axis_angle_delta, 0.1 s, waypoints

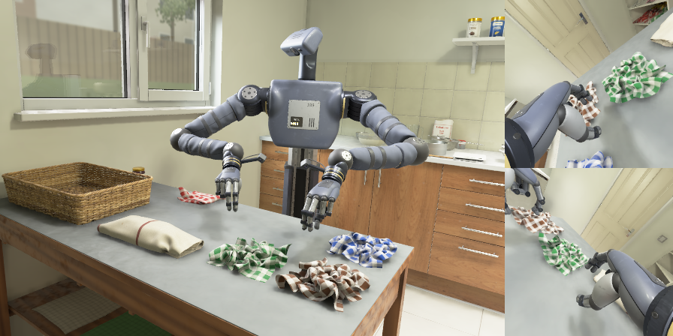R 545 -181 95, 35 12 -93, 93 5 35, 56, tips 15 11 124, 24 82 125, 6 82 125, -10 40 66, -22 39 60. L 648 66 97, 23 -9 -97, -90 35 -24, 55, tips 15 -11 124, 24 -82 125, 6 -82 125, -10 -40 66, -22 -39 60. Base. Camera 1668 62 463, -97 -16 -21, -17 98 4

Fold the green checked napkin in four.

right position: 1.9 0.8 -0.5; rotation: -0.70 0.72 0.05 7.6; gripper: 5.6; thumb: 0.0 0.0 0.0; index: 0.0 0.0 0.0; middle: 0.0 0.0 0.0; ring: 0.0 0.0 0.0; little: 0.1 0.1 -0.2
left position: 2.0 -0.9 -0.6; rotation: -0.05 -0.19 -0.98 3.4; gripper: 5.6; thumb: 0.0 0.0 0.0; index: 0.0 0.0 0.0; middle: 0.0 0.0 0.0; ring: 0.0 0.0 0.0; little: 0.0 0.0 -0.1
base: 0.0 0.0 0.0
